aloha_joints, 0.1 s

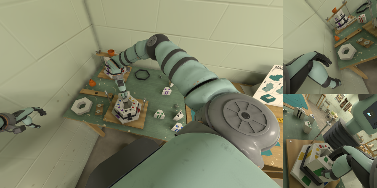R joints 95 34 -121 63 -60 97 8, 460 -161 132, -2 0 -100, -97 24 2, 31, tips 12 17 104, 18 60 105, 4 61 105. L joints 30 57 -23 114 76 -84 47, 487 260 192, 0 0 -100, -94 34 0, 50, tips 13 -8 105, 17 -71 106, 4 -71 105. Torso joints 303. Base. Head -33 50. Camera 93 -41 644, 49 -35 -80, -54 -84 4
[0.523, 0.994, -0.394, 1.982, 1.324, -1.474, 0.828, 0.62, 0.013, -0.008, 0.105, 0.017, -0.071, 0.106, 0.004, -0.071, 0.105, 1.655, 0.586, -2.107, 1.092, -1.046, 1.700, 0.137, 0.38, 0.012, 0.017, 0.104, 0.018, 0.060, 0.105, 0.004, 0.061, 0.105, 0.303, 0.000, 0.000, 0.000, -0.568, 0.869]

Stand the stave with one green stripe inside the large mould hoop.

[0.522, 0.995, -0.393, 1.984, 1.324, -1.474, 0.829, 0.63, 0.012, -0.007, 0.104, 0.017, -0.071, 0.106, 0.004, -0.071, 0.105, 1.618, 0.565, -2.105, 1.068, -1.048, 1.673, 0.140, 0.19, 0.014, 0.042, 0.097, 0.017, 0.044, 0.100, 0.004, 0.051, 0.102, 0.303, 0.000, 0.000, 0.000, -0.567, 0.869]
